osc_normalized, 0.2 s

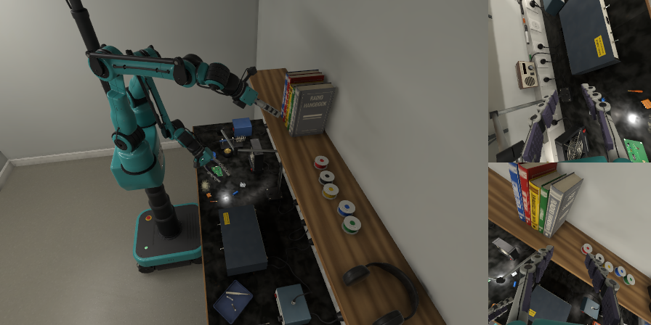R 627 -382 708, 75 12 -65, 32 -93 20, 66. L 436 -291 276, 60 -37 -71, -77 0 -64, 50. Camera 379 -1183 1278, 13 69 -72, 98 -18 0

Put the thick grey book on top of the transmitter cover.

[0.150, 0.224, 0.120, 0.090, 0.021, -0.150, -0.13, 0.000, 0.000, 0.000, 0.000, 0.000, 0.000, 0.14]
